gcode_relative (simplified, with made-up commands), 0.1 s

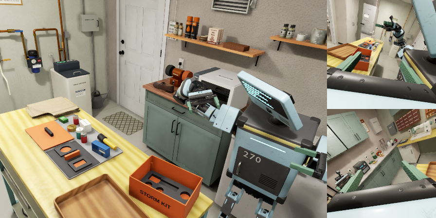R 357 -263 1460, 78 62 -7, 58 -77 -28, 110. L 301 126 1373, 4 -100 -7, -100 -4 4, 110. Base. Camera 1194 98 1890, -73 -51 -45, -60 79 9

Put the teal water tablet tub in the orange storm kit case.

M100 (base) -4.0 -14.2 2.4
